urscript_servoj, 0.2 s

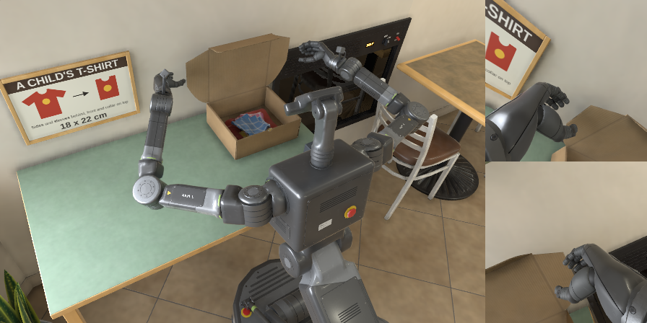R joints 81 78 -56 102 63 -21 87, 617 -362 318, 64 70 -32, 76 -54 35, 47, tips 15 16 124, 21 78 125, 4 77 125, -13 78 121, -27 80 109. L joints 84 47 -51 89 65 -40 93, 693 181 311, 41 -88 -26, -91 -42 0, 46, tips 15 -16 124, 21 -78 126, 4 -78 125, -12 -78 121, -27 -81 110. Torso joints 190. Base. Camera -514 648 1157, 59 -39 -71, -51 -86 4
servoj([1.4051, 1.3656, -0.9749, 1.7809, 1.1025, -0.3747, 1.5241]) # right
rq_move(131) # right
set_thumb([0.015, 0.016, 0.124]) # right
set_index([0.021, 0.078, 0.125]) # right
set_middle([0.004, 0.077, 0.125]) # right
set_ring([-0.013, 0.078, 0.121]) # right
set_little([-0.027, 0.080, 0.109]) # right
servoj([1.4686, 0.8245, -0.8988, 1.5518, 1.1429, -0.6927, 1.6195]) # left
rq_move(131) # left
set_thumb([0.015, -0.016, 0.124]) # left
set_index([0.021, -0.078, 0.126]) # left
set_middle([0.004, -0.078, 0.125]) # left
set_ring([-0.012, -0.078, 0.121]) # left
set_little([-0.027, -0.081, 0.110]) # left
set_torso([0.190])
set_base([0.000, 0.000, 0.0000])

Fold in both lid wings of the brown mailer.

servoj([1.5203, 1.3347, -1.1013, 1.6194, 1.5733, -0.3707, 1.1559]) # right
set_index([0.022, 0.078, 0.126]) # right
servoj([1.4796, 0.8306, -0.9175, 1.5520, 1.1474, -0.6832, 1.6262]) # left
set_ring([-0.012, -0.079, 0.121]) # left
set_base([0.000, 0.000, -0.0003])
